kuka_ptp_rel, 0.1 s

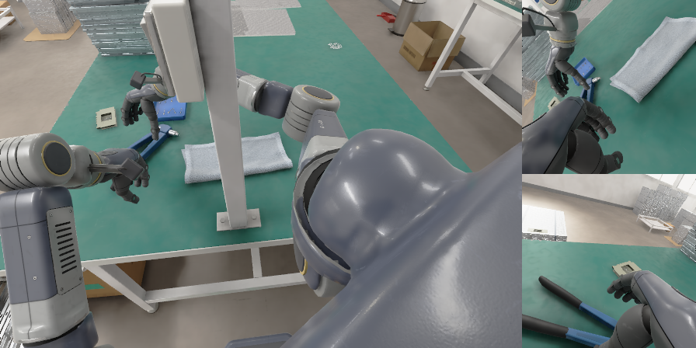R joints 49 78 -75 57 94 -54 -2, 672 -291 74, 3 35 -93, 99 14 9, 84, tips 15 -3 125, 21 96 125, 4 96 126, -13 97 122, -28 98 106. L joints -33 52 -6 78 15 -93 -11, 488 -159 87, 0 0 -100, -57 82 0, 26, tips 15 -26 124, 21 -67 125, 4 -67 125, -13 -68 122, -28 -70 110. Torso joints 417. Camera 82 -63 525, 40 -51 -76, -79 -62 0

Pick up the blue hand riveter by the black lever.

R: PTP_REL {A1 0.12, A2 0.01, A3 0.01, A4 0.22, A5 -0.08, A6 -0.03, A7 0.14}
R: GRIP(83.6)
L: PTP_REL {A1 -0.01, A2 0.03, A3 -0.08, A4 0.02, A5 0.02, A6 -0.02, A7 0.09}
SET_torso({t1 -3.4})
